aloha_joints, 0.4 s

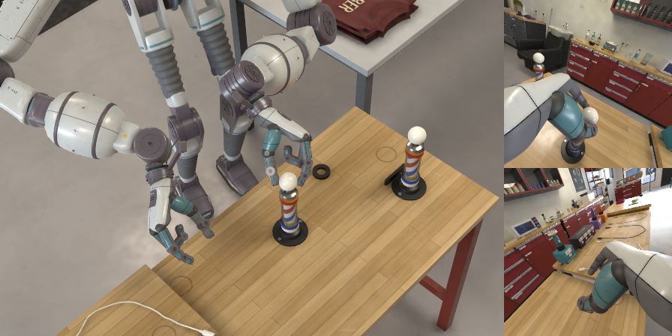R joints 47 60 -52 110 -4 -58 147, 740 -362 146, 68 36 -64, 47 -88 0, 38, tips 21 18 153, 21 98 155, 9 54 93. L joints 49 8 -51 105 156 87 -60, 734 -107 208, 61 -42 -67, -58 -82 0, 22, tips 22 -28 153, 22 -86 154, 9 -55 79. Torso joints 486. Base. Camera 1676 -664 1565, -57 28 -77, 51 86 -6
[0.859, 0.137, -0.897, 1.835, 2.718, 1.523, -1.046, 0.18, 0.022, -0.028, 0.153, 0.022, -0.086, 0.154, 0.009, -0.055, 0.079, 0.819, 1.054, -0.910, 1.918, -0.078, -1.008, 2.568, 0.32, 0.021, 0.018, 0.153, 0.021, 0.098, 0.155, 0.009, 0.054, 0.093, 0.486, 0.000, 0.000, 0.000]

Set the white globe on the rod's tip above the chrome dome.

[0.766, 0.143, -0.747, 1.881, 2.856, 1.291, -1.343, 0.06, 0.025, -0.053, 0.147, 0.026, -0.063, 0.148, 0.009, -0.055, 0.079, 0.817, 1.055, -0.910, 1.917, -0.079, -1.005, 2.571, 0.32, 0.021, 0.017, 0.153, 0.021, 0.098, 0.155, 0.009, 0.054, 0.093, 0.486, 0.000, 0.000, 0.000]
